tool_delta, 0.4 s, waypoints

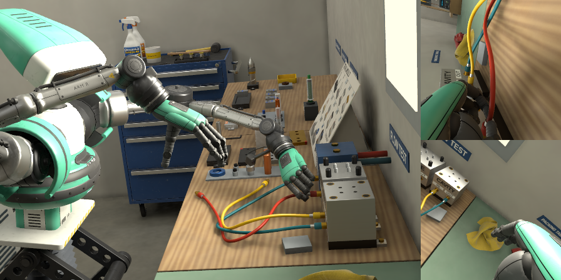R -76 394 1209, 0 100 0, 99 0 -11, 96, tips 15 -12 123, 21 106 124, 4 106 125, -13 107 122, -28 104 102. L 202 645 1559, 59 79 -14, 23 0 97, 0, tips 18 -37 105, 19 -55 107, 7 -45 63, -10 -43 55, -22 -42 50. Base. Camera 1537, -3 28 96, 99 10 0

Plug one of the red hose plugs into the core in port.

R500501500 L501498498500501500500t502483491i503517490m500500500r500500500l500500500
